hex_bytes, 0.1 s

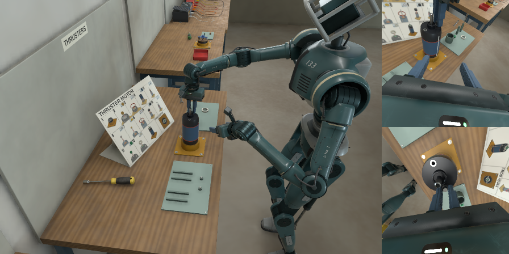R 6 787 1183, 0 100 0, -95 0 33, 15. L 131 775 1031, -37 50 78, 90 1 43, 75. Base. Camera 990, 0 60 80, 100 0 0

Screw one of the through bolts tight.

80080A7FC800802580DD080080080080080080050A800800800
